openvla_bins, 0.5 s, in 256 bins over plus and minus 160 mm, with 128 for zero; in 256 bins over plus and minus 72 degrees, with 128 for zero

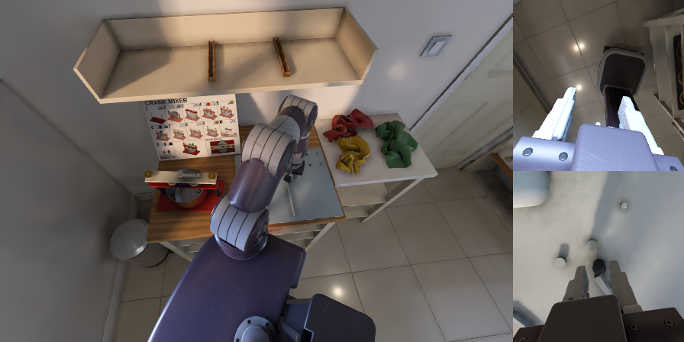R 154 31 986, 0 53 85, 98 18 -10, 31. L -393 464 421, 0 53 85, 40 -78 48, 60. Base. Head -67 58. Camera 896, 0 -53 -85

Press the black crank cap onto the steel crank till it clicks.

128 135 139 128 128 128 85 128 128 128 128 128 128 163 128 128 128 128 128
